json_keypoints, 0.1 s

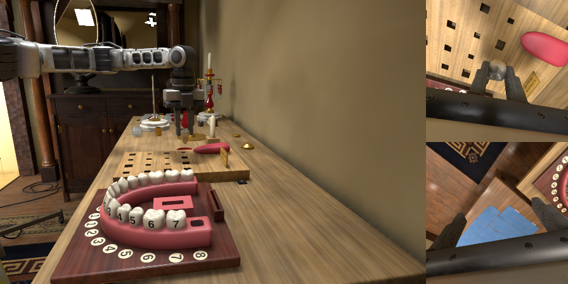R 395 -81 288, 0 0 -100, 0 100 0, 110. L 348 541 121, 0 0 -100, 68 73 0, 27. Base. Camera 779 -109 298, -44 86 -26, 89 46 1
{"right": {"points": [395.0, -81.2, 407.6, 395.0, -146.2, 287.6, 395.0, -16.2, 287.6]}, "left": {"points": [348.0, 540.8, 240.7, 364.3, 558.1, 120.8, 332.5, 523.8, 120.6]}, "base": [0.0, 0.0, 0.000]}

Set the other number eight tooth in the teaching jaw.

{"right": {"points": [395.4, -81.5, 407.4, 395.3, -146.4, 287.4, 395.4, -16.4, 287.4]}, "left": {"points": [371.8, 509.3, 256.0, 377.6, 518.0, 136.1, 366.4, 501.1, 136.0]}}
